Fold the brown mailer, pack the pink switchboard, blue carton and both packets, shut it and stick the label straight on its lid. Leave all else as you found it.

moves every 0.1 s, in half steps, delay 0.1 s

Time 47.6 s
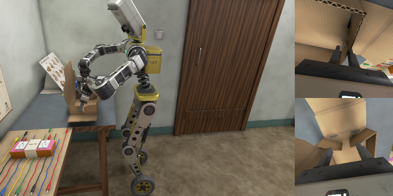C525 R387649585498600499598502517073e400583656 L394656528461592493518500402026e449595469

L515414483499500498500
L518444465
L527476431
L534500401500500500474e596460445
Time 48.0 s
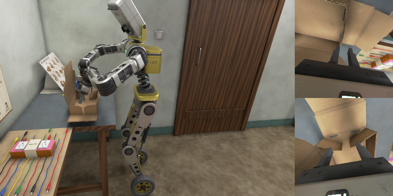C525 R387649585498600499598502517073e400583656 L398640522461592493517500402026e452587464

L531520387e611458448
L524534385
L519546389
L514556400
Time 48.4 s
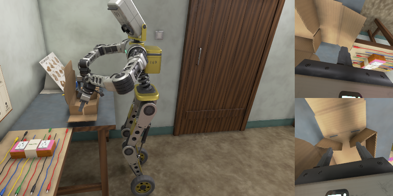C525 R387649585498600499598502517074e400583656 L404645497461592493517500402000e475579454

L507582437
L500598474
L499568496
hold
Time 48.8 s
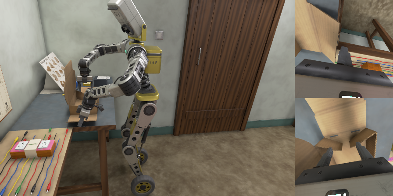C525 R387649585498600499598502517074e400583656 L406663485461592493517500401000e482580453

L501502502
hold
R504526509 L498502501
R503524512 L497504508
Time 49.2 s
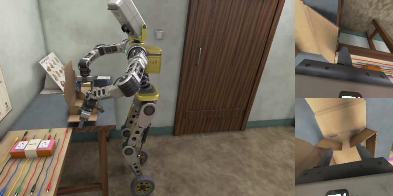C525 R387649585498600499598502517074e400583656 L406664486461592493517500402000e481581453

R502524516503500497500 L495504515
R502522521 L494490522495500498500
R500522522504502499500 L493476526488500496500
R501524519 L491480542481500497500
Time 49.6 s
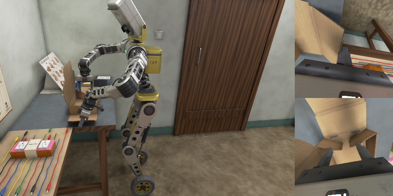C525 R387649586498600499598502518074e401583657 L406662489462592491518497402000e479582453

R503524514503500497500 L489494554476500494500e432532523
L488502556474500495500e422536531
L490502551477500496500
L495500543486500497500
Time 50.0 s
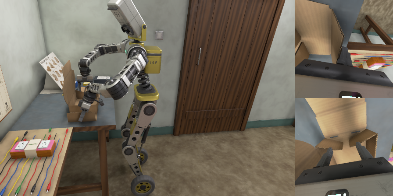C525 R387649587498600498598503518073e401583658 L403660499464590475517480404000e467588458

L496494534
L496478527507500502500
L493464526519500503500
L493460531523500504500
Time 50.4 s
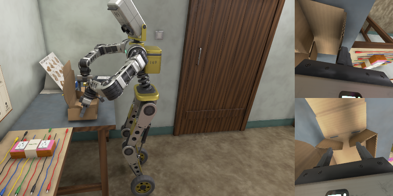C525 R387649587498600498598503518073e401583658 L403656506465590475518480404000e460591461

L491458538526500505500
L490464551527500504500
L487470559530500505500
L487478561527500504500
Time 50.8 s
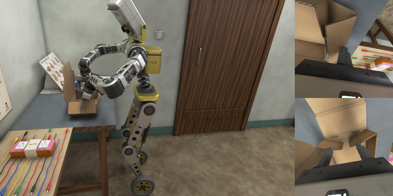C525 R387649587498600498598502518074e401583658 L401647515462592493518500402000e462588459

L488488556525500503530
L490502547530502505500
L492512535535500508540e528500489
L493514526528500506525
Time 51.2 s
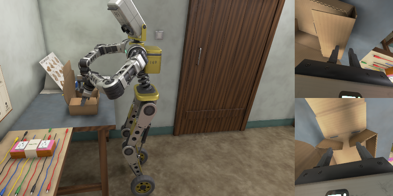C525 R387649587498600498598503518074e401583658 L399645526458590514517523404045e462589460

L494512524518500502494
L494510522
L496512517497500499492
L496522512483500496500
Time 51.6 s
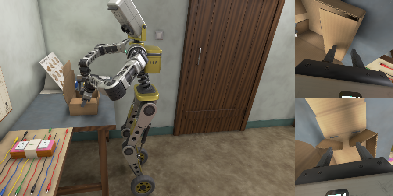C525 R387649587498600498598503518074e401583658 L398647531456587523517534407045e464590459

L497530510474500495500
L498522505481500497500
L497512499492500497500
hold
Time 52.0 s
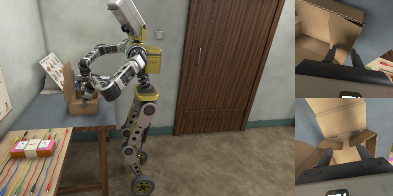C525 R387649587498600498598503518074e401583658 L398650533458590513517522404045e458594464

hold
L500518500484500498500
L500532500473500496496
L499540498472500494500
